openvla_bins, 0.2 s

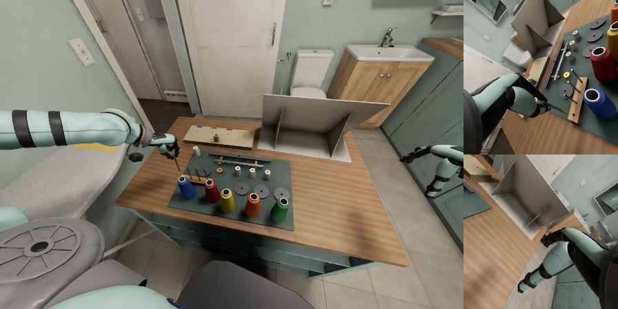R 441 49 367, 5 67 74, 21 -74 64, 81, tips 13 -10 103, 18 89 104, 3 90 105. L -203 5 542, 4 66 75, -71 55 -45, 0, tips 13 -32 104, 14 -47 105, 5 -37 57. Base. Camera 560, -5 -67 -74

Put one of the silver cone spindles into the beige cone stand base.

128 128 128 128 128 128 255 128 128 128 128 128 128 128 128 128 137 116 128 128 122 122 0 129 130 129 128 127 129 128 128 129 128 128 128
